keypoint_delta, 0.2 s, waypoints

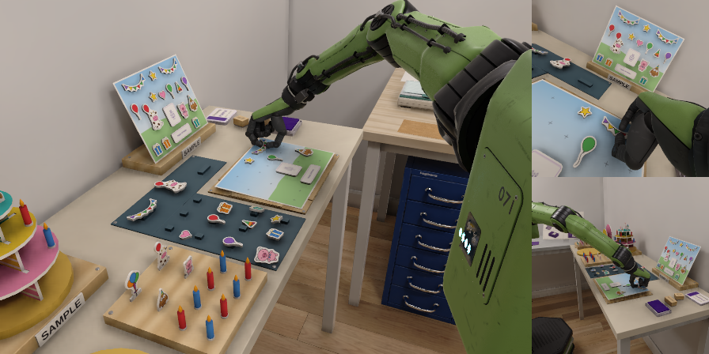R -9 509 1006, -9 98 -16, -93 -3 38, 1, tips 18 34 107, 19 56 108, 6 44 64, -10 42 57. Base. Camera 522, 0 51 86, 100 1 0

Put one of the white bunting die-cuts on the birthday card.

R499498500496501502504501499t500502498i500497498m500500503r500499502
